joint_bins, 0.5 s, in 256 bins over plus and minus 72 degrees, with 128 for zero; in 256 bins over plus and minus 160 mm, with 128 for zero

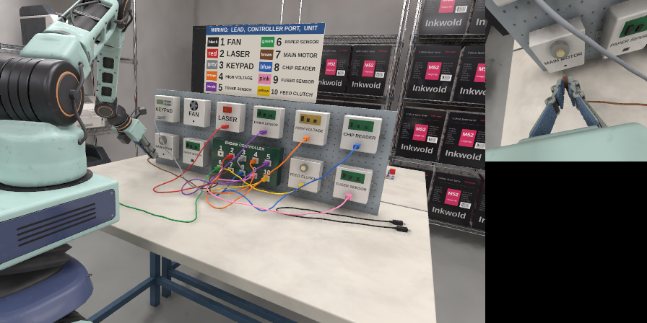R joints -28 51 18 96 -103 39 125, 624 350 75, 72 1 -70, 1 -100 0, 11. Torso joints 417. Base. Camera -257 -544 369, 85 46 -24, 49 -87 7

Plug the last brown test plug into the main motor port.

131 129 128 123 133 124 120 0 128 128 128 128
